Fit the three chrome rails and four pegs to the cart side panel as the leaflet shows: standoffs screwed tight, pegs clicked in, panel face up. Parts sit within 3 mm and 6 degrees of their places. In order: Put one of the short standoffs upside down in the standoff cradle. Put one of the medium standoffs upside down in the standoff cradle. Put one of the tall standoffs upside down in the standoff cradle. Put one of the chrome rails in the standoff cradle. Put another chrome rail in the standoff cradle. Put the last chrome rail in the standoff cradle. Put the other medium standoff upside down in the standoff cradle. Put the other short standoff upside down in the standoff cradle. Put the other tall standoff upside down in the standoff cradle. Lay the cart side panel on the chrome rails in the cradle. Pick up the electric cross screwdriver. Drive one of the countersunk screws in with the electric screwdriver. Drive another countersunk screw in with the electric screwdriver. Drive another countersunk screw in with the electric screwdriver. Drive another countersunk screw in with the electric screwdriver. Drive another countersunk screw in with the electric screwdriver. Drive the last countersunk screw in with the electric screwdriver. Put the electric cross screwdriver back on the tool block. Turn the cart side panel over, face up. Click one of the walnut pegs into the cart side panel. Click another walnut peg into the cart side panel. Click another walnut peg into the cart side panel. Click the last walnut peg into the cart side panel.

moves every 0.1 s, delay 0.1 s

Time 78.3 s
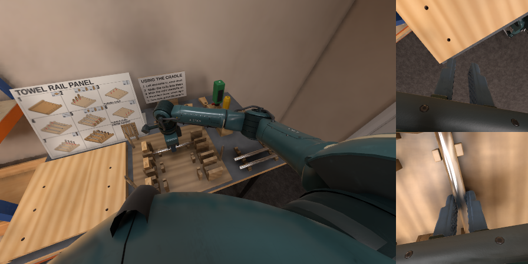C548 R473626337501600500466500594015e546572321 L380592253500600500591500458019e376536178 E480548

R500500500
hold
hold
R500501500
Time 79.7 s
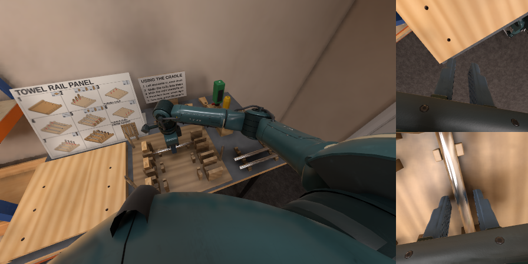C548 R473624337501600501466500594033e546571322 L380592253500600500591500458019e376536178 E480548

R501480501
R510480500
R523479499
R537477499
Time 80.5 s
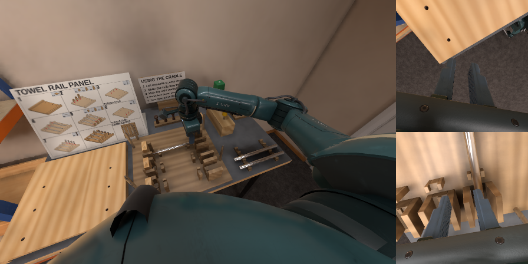C548 R499606336500600501466499594033e572564323 L380592253500600500591500458019e376536178 E480548

R558493498
R559497498
R559500497
R559500498
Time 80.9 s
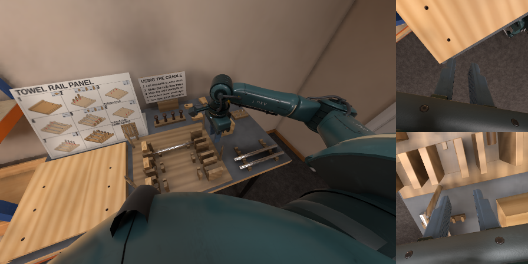C548 R524604335500600501466499594033e595559314 L380592253500600500591500458019e376536178 E480548

R559500498499500500500
R558500498
R558500498
R556501498
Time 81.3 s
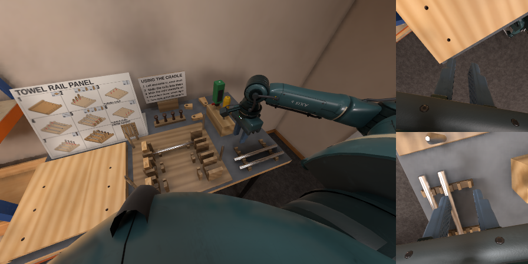C548 R549604335500600500466500594033e615549298 L380592253500600500591500458019e376536178 E480548

R552502498
R539507498
R524511499
R511510500
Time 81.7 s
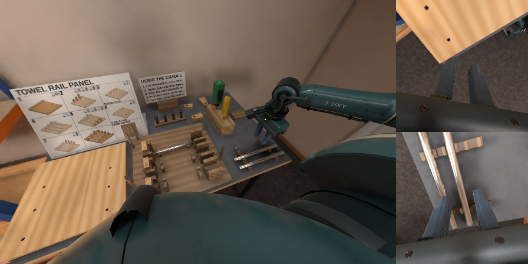C548 R566607334500600500466500594033e623541286 L380592253500600500591500458019e376536178 E480548

hold
hold
hold
R500515498
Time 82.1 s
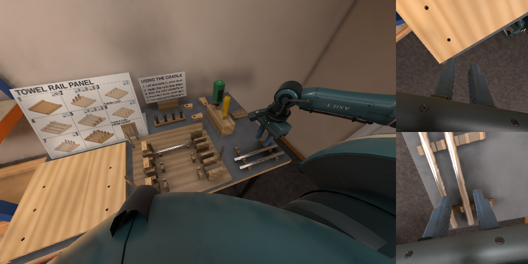C548 R567608334500600500466500594033e623540286 L380592253500600500591500458019e376536178 E480548

R499530497
R499537497
R500536498500499500500
R500532498
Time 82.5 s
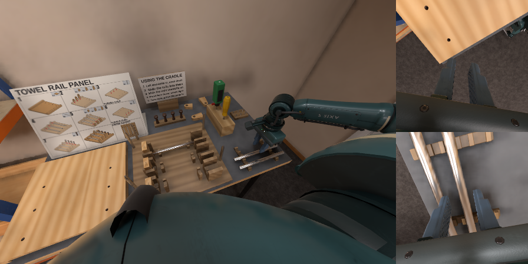C548 R566622333500600500466500594033e622544288 L380592253500600500591500458019e376536178 E480548

R500526499
R500515499
R500505500
hold
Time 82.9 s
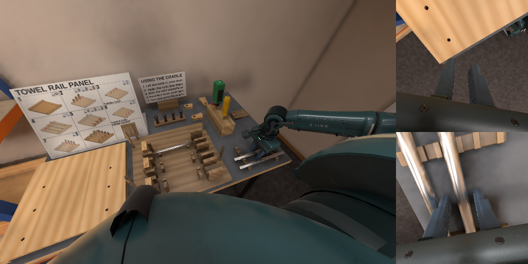C548 R566629333500600500465500594033e621547289 L380592253500600500591500458019e376536178 E480548

R500500500500500500467
hold
hold
hold
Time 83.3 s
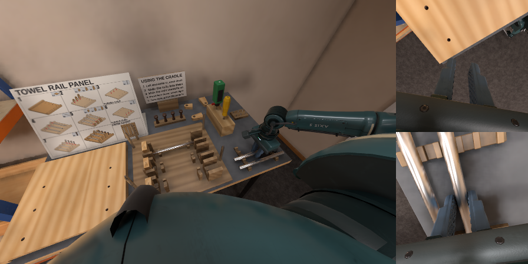C548 R566629333500600500465500594016e621547289 L380592253500600500591500458019e376536178 E480548

hold
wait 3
R500487500
R500474500
R500465501
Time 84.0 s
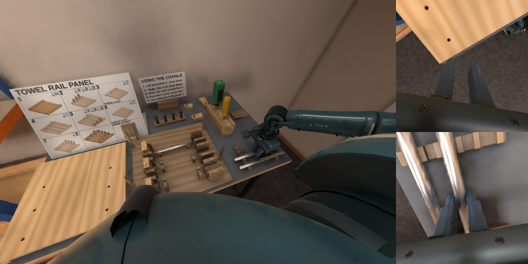C548 R566626333500600500465500594015e622545288 L380592253500600500591500458019e376536178 E480548

R500461501
R499453500
R495447500
R480452498500501499500
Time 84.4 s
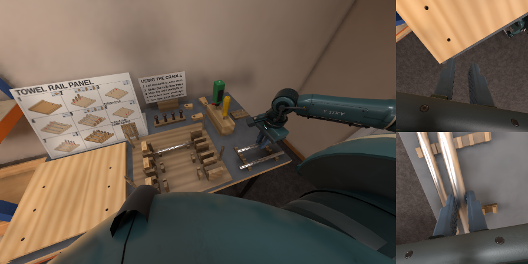C548 R566607333500600500465500594015e623540285 L380592253500600500591500458019e376536178 E480548

R463463495
R450477493
R444488492e468525543
R441496491
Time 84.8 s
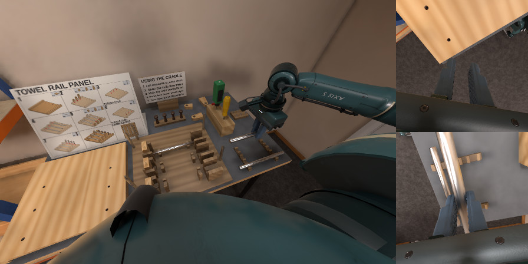C548 R550593330501600500466500594015e614548299 L380592253500600500591500458019e376536178 E480548

R441500491
R441503491e453519538
R442506491e450508535
R442509491e450501531
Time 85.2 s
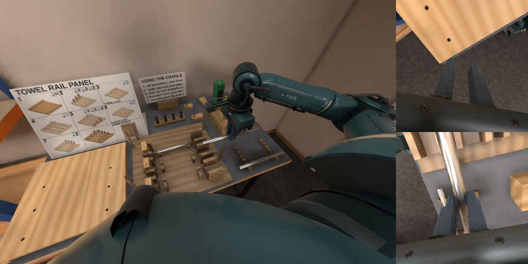C548 R524594326501600500466501594015e593556316 L380592253500600500591500458019e376536178 E480548

R443512491e448501526
R444516491
R446519491
R454523492
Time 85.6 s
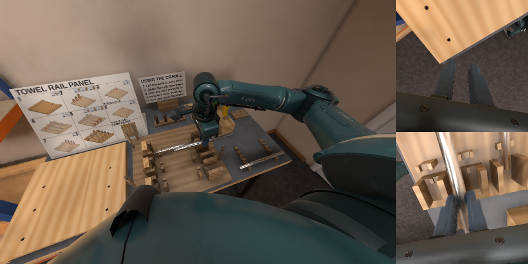C548 R500599323502600500466501594015e571558325 L380592253500600500591500458019e376536178 E480548

R464525494
R476525496
R485525498
R493525499
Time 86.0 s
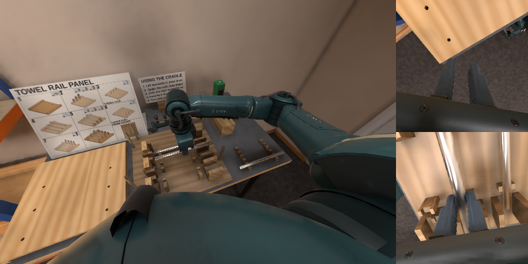C548 R486610320502600500466501594015e560564325 L380592253500600500591500458019e376536178 E480548

R498523500
R500514500
hold
hold
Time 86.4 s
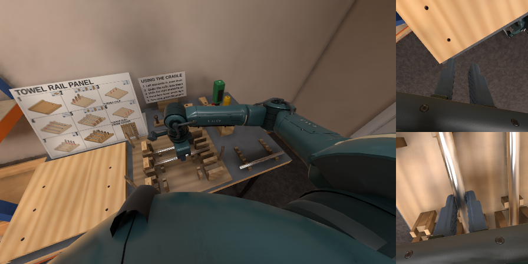C548 R485617320501600500466501594015e560567324 L380592253500600500591500458019e376536178 E480548

hold
R499501499
R498503499501500500500
R498505499
R498505499
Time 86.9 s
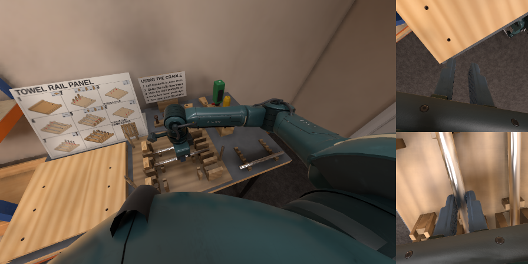C548 R485619320501600501466500594015e559567324 L380592253500600500591500458019e376536178 E480548

R499505500
R500506500
R500506500
R500506500
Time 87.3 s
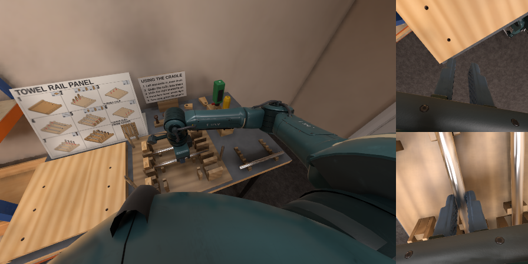C548 R484621320501600501466500594015e559568323 L380592253500600500591500458019e376536178 E480548

R500506500
R500506499
R500500500500500500500
hold
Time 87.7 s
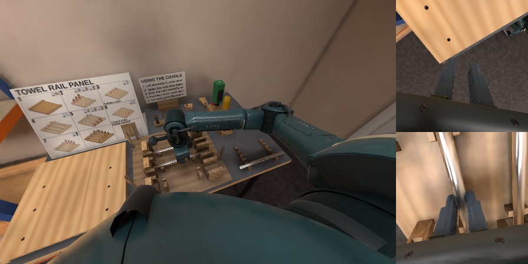C548 R484622320501600501466499594015e559569323 L380592253500600500591500458019e376536178 E480548

hold
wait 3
R499500499
R497501498
R495501498
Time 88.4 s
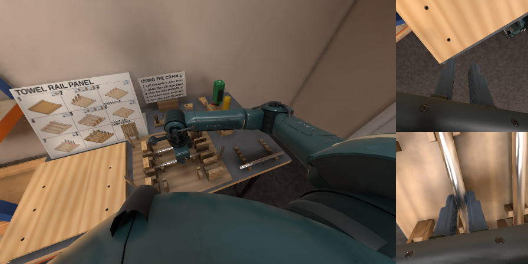C548 R484622320501600501466499594015e558569323 L380592253500600500591500458019e376536178 E480548

R494501497500500500500
R493501497
R493501497
R493501497
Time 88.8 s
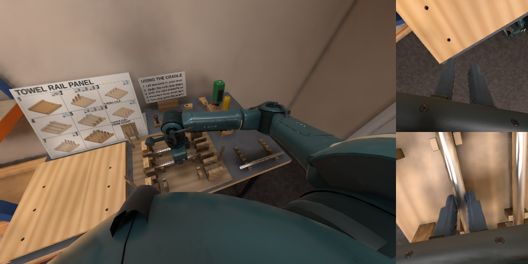C548 R481622319501600501466499594015e556569323 L380592253500600500591500458019e376536178 E480548

R494501497
R496501498
R498501499
hold
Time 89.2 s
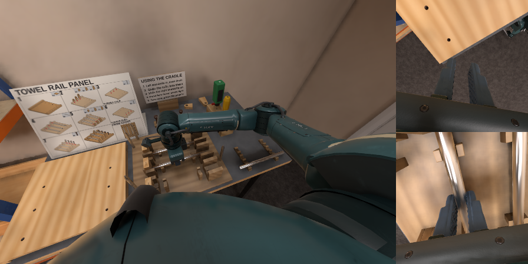C548 R479622318501600501466499594015e554569323 L380592253500600500591500458019e376536178 E480548

hold
R500500500
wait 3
R500500500500500500518
hold
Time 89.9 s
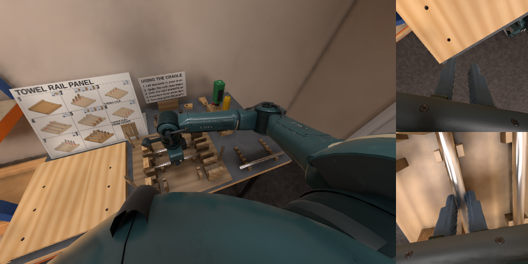C548 R479622318501600501466499594020e554569323 L380592253500600500591500458019e376536178 E480548

hold
hold
R500497500
R500489500
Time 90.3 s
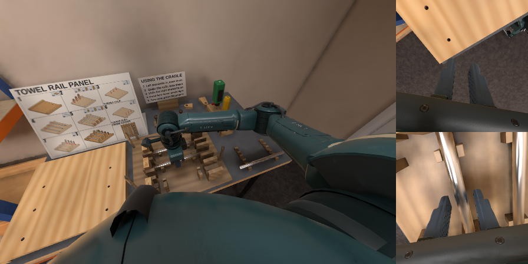C548 R479622318501600501466499594033e554569323 L380592253500600500591500458019e376536178 E480548

R499482500
R499480500
R505482500
R518482501
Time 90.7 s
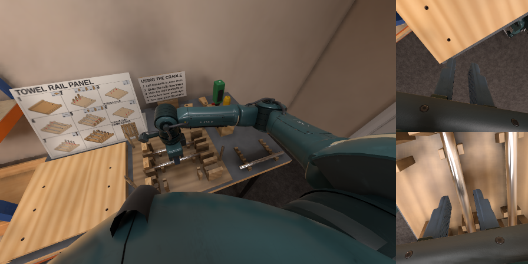C548 R480614318501600501466499594033e554566325 L380592253500600500591500458019e376536178 E480548

R533482502
R545479503
R551476504
R553475504
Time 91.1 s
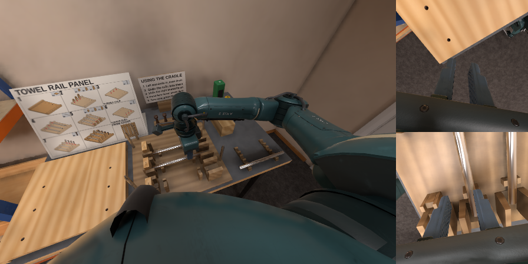C548 R497605319500600501466499594033e571561324 L380592253500600500591500458019e376536178 E480548

R554478503
R556482503
R557486504
R558491504
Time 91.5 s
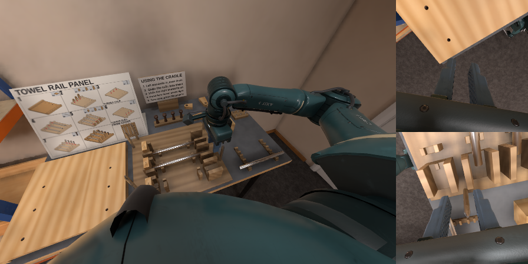C548 R521597321500600501466499594033e595553316 L380592253500600500591500458019e376536178 E480548

R559497503499501500500
R559503503
R558508504
R557513504
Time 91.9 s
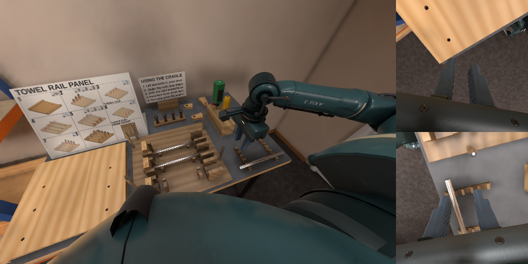C548 R546597322499600501467499594033e616545297 L380592253500600500591500458019e376536178 E480548

R554515503
R548515503
R538515503
R526516502
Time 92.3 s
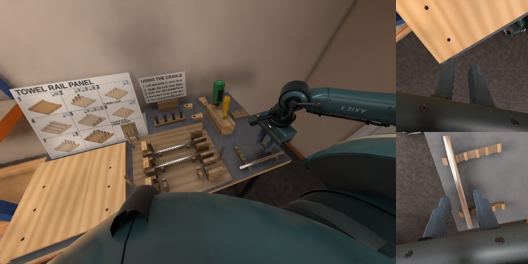C548 R566604324500600501467499594033e626536280 L380592253500600500591500458019e376536178 E480548

R515514501
R506508500
hold
hold
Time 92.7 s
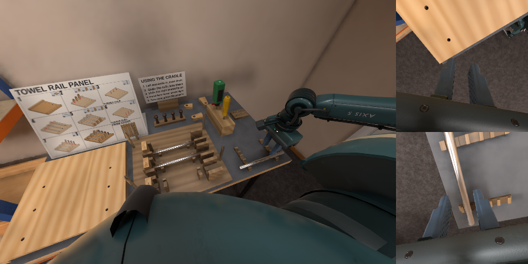C548 R570608324500600501467499594033e627534278 L380592253500600500591500458019e376536178 E480548

hold
R500514500499500500500
R500529500
R500537500
R500536499500501500500
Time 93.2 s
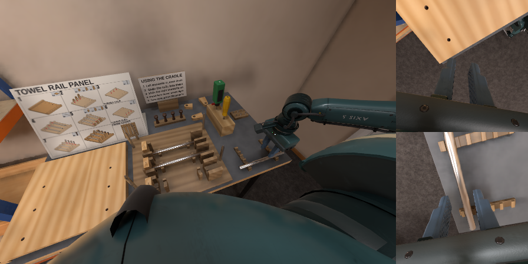C548 R570616324500600500467500594033e625537281 L380592253500600500591500458019e376536178 E480548

R500532499
R500526499
R500515500
R500505500
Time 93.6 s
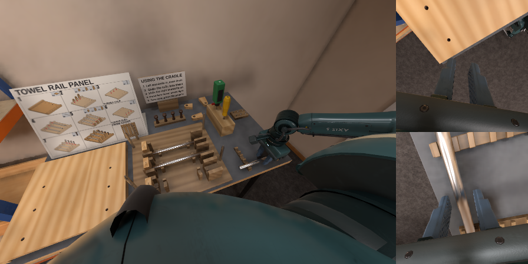C548 R570628324500600500467500595033e624540284 L380592253500600500591500458019e376536178 E480548

hold
R500500500500500500467
hold
hold
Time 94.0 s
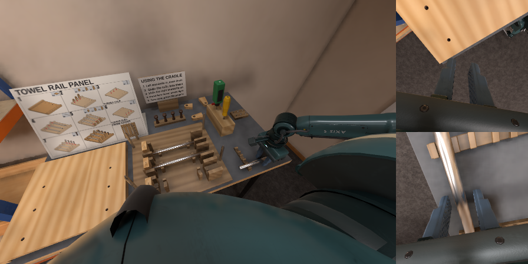C548 R570629324500600500467500595026e624541284 L380592253500600500591500458019e376536178 E480548

hold
hold
hold
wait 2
R498487501
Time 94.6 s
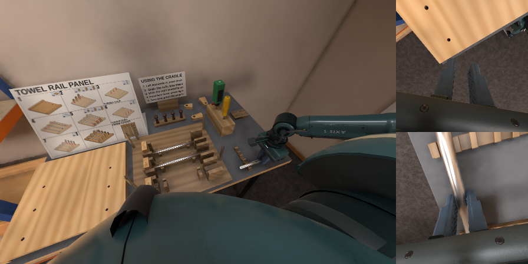C548 R570629323500600499467501594015e624541284 L380592253500600500591500458019e376536178 E480548

R494474500
R486468497
R477468494
R465469491
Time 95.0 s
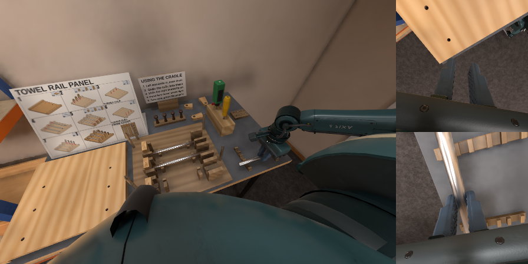C548 R566618323500600500467500595015e624539283 L380592253500600500591500458019e376536178 E480548

R455470488
R448474486500499499500e480520537
R446478485
R445482485
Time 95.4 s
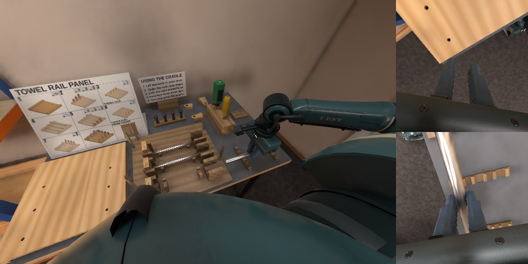C548 R546606317501600500467500594015e616547298 L380592253500600500591500458019e376536178 E480548

R444487484501500500500
R443492484
R442495484
R442499484
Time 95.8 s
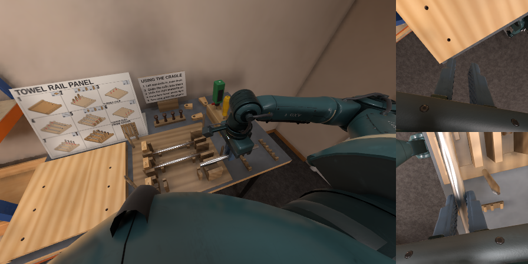C548 R522601310501600501467500594015e592557316 L380592253500600500591500458019e376536178 E480548

R444503484500499501500e436509527
R451506486e445499520
R459510489e455501512
R470514492
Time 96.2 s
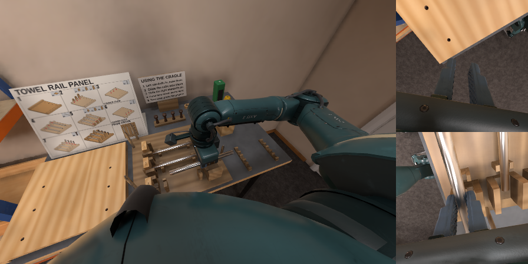C548 R500603304502600501466499594015e568559325 L380592253500600500591500458019e376536178 E480548

R479518493
R488521496500500500500
R494522498
R499514500
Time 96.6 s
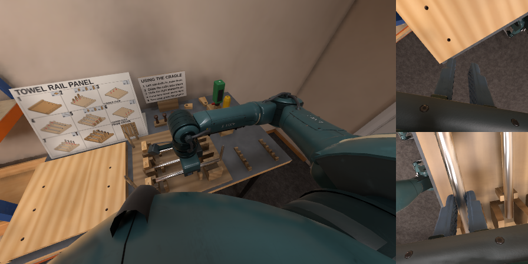C548 R492611302502600501466500594015e562564325 L380592253500600500591500458019e376536178 E480548

R500504500
hold
R500500500
hold
R500502499
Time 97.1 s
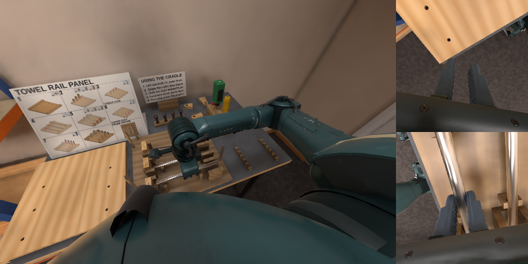C548 R492613302501600501466499594015e562565325 L380592253500600500591500458019e376536178 E480548

R499504498
R498505499
R498506499
R499506499
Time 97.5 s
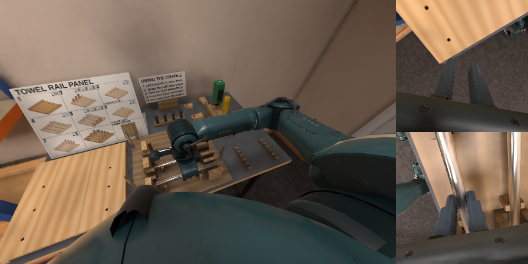C548 R491616301502600501466499594015e562566324 L380592253500600500591500458019e376536178 E480548

R500505500
R500505500
R500506500
R500506500
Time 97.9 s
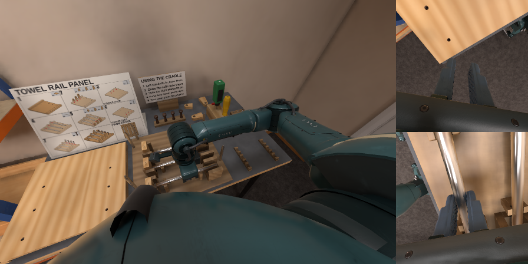C548 R491618301501600501466499594015e562567324 L380592253500600500591500458019e376536178 E480548

R501506500500500500500
R500500500
hold
hold
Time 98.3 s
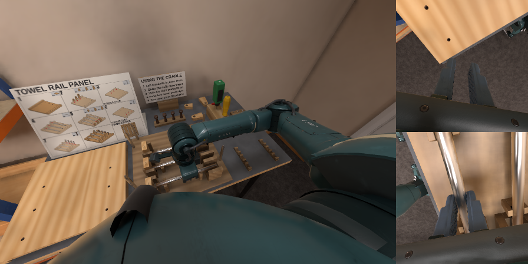C548 R491618301501600501466499594015e562567324 L380592253500600500591500458019e376536178 E480548

hold
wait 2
R499501499
R497501499
R495501498
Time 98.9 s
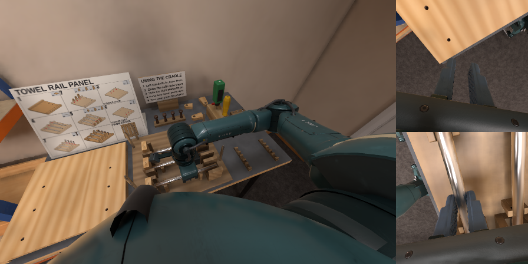C548 R491618301501600501466499594015e561567324 L380592253500600500591500458019e376536178 E480548

R493501498
R493501498
R493501498
R493501497
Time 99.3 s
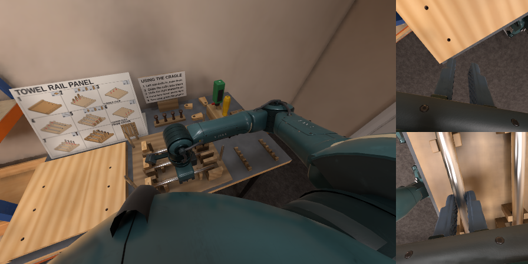C548 R488618300501600501466499594015e558567324 L380592253500600500591500458019e376536178 E480548

R494501498
R496501499
hold
hold
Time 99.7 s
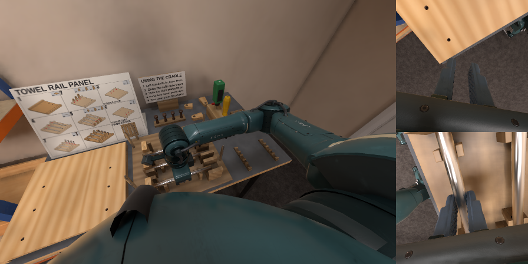C548 R486618299501600501466499594015e556568324 L380592253500600500591500458019e376536178 E480548

R500500500
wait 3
R500500500500500500518
hold
hold
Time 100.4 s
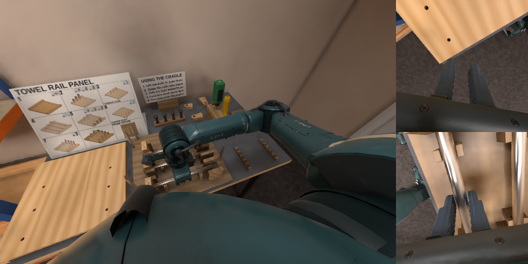C548 R486618299501600501466499594028e556568324 L380592253500600500591500458019e376536178 E480548

hold
R500497500
R500489500
R499483500
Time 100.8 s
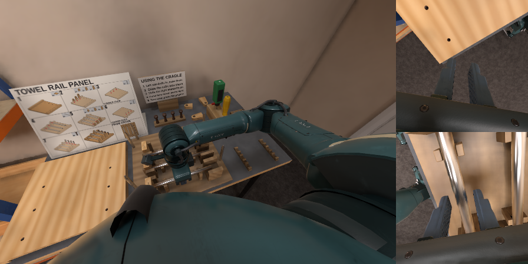C548 R486616299501600501466499594033e556567324 L380592253500600500591500458019e376536178 E480548

R499481500
R500481500
R500482500
R500484501
